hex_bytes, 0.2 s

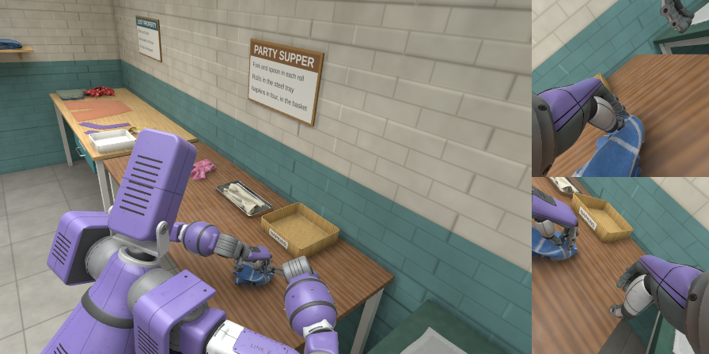R 170 815 750, 0 100 0, 50 0 86, 38, tips 15 21 124, 21 73 125, 4 74 125, -12 74 121. L 60 884 917, 23 97 12, -86 26 -45, 0, tips 14 -41 124, 23 -53 126, 4 -52 126, -13 -47 121. Base. Camera 937, 3 46 89, 100 -7 0

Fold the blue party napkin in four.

8008008008008008009AF8008008008008008008008008008008008007F780B7E57DE7EA805FFF7EE8F28588127308407F873F82680078C80D800800800
